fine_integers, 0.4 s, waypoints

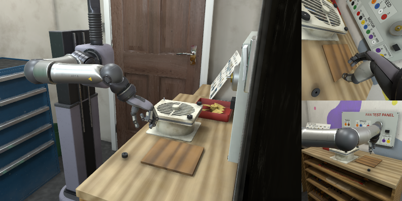R 483 -378 128, 0 1 -100, 90 43 1, 32, tips 12 17 104, 20 62 105, 5 62 105, -8 33 55. Base. Camera 778 -1035 463, -36 87 -33, 92 38 0
48300,-37846,12762,-16824,-26520,-157,3171,1194,1739,10413,2009,6159,10505,501,6182,10517,-828,3339,5531,0,0,0

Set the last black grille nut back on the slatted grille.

41931,-40593,5202,-15801,-27169,22,3189,1207,1718,10414,2057,6213,10504,497,6233,10516,-826,3342,5455,12,20,3
